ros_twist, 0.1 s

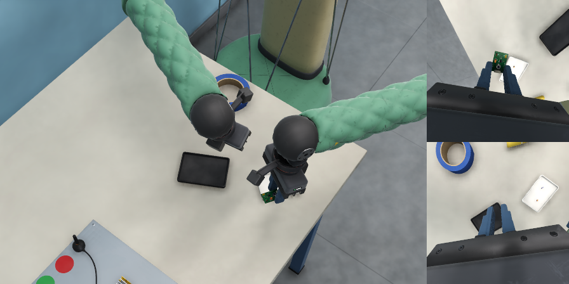R 704 372 133, -39 -8 -92, -21 98 0, 14. L 734 535 119, 8 -4 -100, -45 -89 0, 24. Camera 1280 828 1261, -41 -36 -84, -67 75 0

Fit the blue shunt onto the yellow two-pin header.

right_twist: {linear: {x: -0.065, y: 0.126, z: -0.039}, angular: {x: -0.01, y: 0.35, z: -1.06}}
right_gripper: {position: 0.014}
left_twist: {linear: {x: -0.093, y: 0.042, z: 0.025}, angular: {x: 0.00, y: 0.00, z: -1.07}}
left_gripper: {position: 0.000}
